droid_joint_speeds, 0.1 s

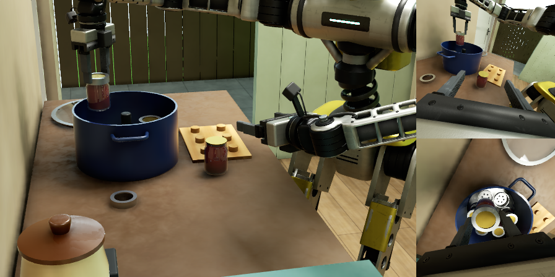R joints 100 78 -90 82 -89 99 85, 417 -506 220, 0 1 -100, -99 -16 0, 58. L joints 80 35 -103 95 -7 47 -106, 374 -47 191, -34 -92 -17, -94 34 0, 88. Torso joints 415. Base. Camera 1369 592 637, -73 -57 -38, -62 79 0

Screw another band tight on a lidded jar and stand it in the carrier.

[-0.37, 0.08, -0.12, 0.11, -0.01, -0.48, 0.03, 0.53, 0.00, 0.00, 0.00, 0.01, 0.00, 0.00, 0.00, 0.20, 0.000, 0.000, 0.000, 0.00]
